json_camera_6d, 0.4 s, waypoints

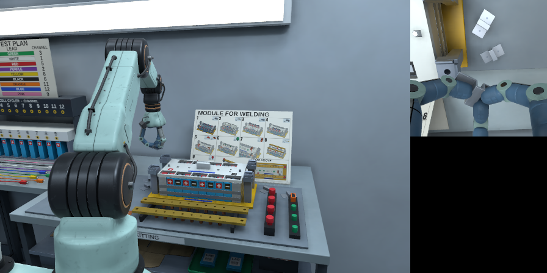R -200 43 1191, 1 96 28, -69 -19 70, 9, tips 0 -16 132, 7 7 130, -8 8 130. Base. Camera 526, -3 -96 -28
{"arm": {"position": [-0.200, 0.043, 1.191], "rotation": [-0.722, 0.202, -0.662, -0.692, -0.194, 0.696], "gripper": 0.009, "thumb": [0.000, -0.016, 0.132], "index": [0.007, 0.007, 0.130], "middle": [-0.008, 0.008, 0.130]}, "base": [0.000, 0.000, 0.000]}

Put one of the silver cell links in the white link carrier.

{"arm": {"position": [-0.100, 0.065, 1.161], "rotation": [-0.306, 0.260, -0.916, -0.952, -0.091, 0.293], "gripper": 0.000, "thumb": [0.000, -0.010, 0.128], "index": [0.004, 0.002, 0.126], "middle": [-0.006, 0.003, 0.127]}, "base": [0.000, 0.000, 0.000]}
